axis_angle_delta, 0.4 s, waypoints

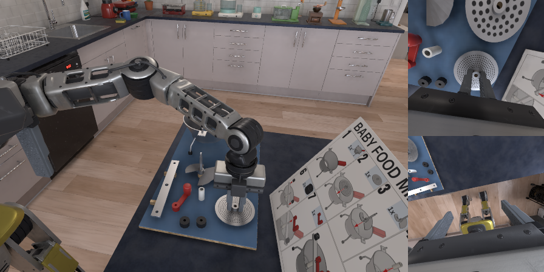R 332 -80 1222, 0 0 -100, 0 -100 0, 110. L 582 207 945, 0 0 -100, 100 5 0, 17. Base. Camera 574 -219 1438, -14 81 -57, 98 18 2

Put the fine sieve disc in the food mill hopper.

right position: 0.0 0.0 0.0
left position: -0.2 0.5 2.1; gripper: 0.0
base: 0.0 0.0 0.0
